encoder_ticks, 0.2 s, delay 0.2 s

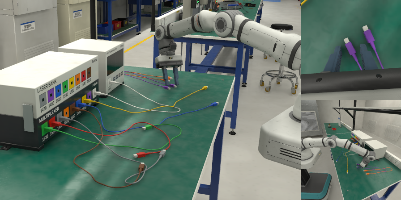R joints 12 71 39 8 95 -163, 711 -103 16, -38 22 -90, 50 87 0, 35. Torso joints 421. Base. Camera -304 1319 521, 59 -74 -32, -78 -63 3
2182,2856,2489,2141,3131,194,35,421,0,0,2048

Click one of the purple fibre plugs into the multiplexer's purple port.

2181,2854,2491,2141,3129,195,0,421,0,0,2048
